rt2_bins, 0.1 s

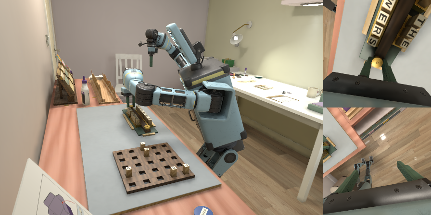R 365 -350 1257, 0 0 -100, 0 -100 0, 110. L 485 -40 1034, 0 0 -100, 85 52 0, 29. Base. Camera 355 1267 1509, -5 -94 -35, -100 3 4

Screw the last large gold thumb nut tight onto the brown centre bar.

0 128 128 128 128 128 128 0 128 128 128 128 128 128 165 128 128 128
